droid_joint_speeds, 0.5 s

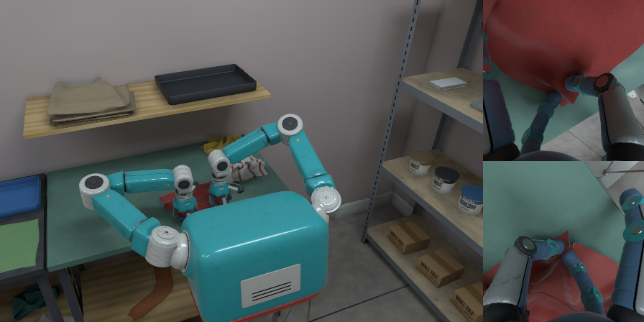R joints 123 32 -94 105 114 -69 0, 375 1 816, 0 0 -100, -2 100 0, 0, tips 0 -8 120, 75 0 122, 0 5 119, -75 0 122. L joints 98 58 -72 134 -87 86 8, 359 146 810, 13 -2 -99, 2 -100 2, 10, tips 0 12 121, 94 0 111, 0 -12 121, -94 0 110. Torso joints 243. Base. Camera -824 368 1858, 78 -30 -55, -35 -94 0

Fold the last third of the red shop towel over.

[0.00, 0.00, 0.00, 0.00, 0.00, 0.00, 0.00, 1.00, 0.000, 0.000, 0.000, 0.000, 0.000, 0.000, 0.000, 0.000, 0.000, 0.000, 0.000, 0.000, 0.00, 0.00, 0.00, 0.00, 0.00, 0.00, 0.00, 1.00, 0.000, -0.038, -0.018, -0.016, 0.000, 0.013, 0.000, 0.048, -0.025, 0.012, 0.000, 0.010, 0.000, 0.000, 0.000, 0.000]
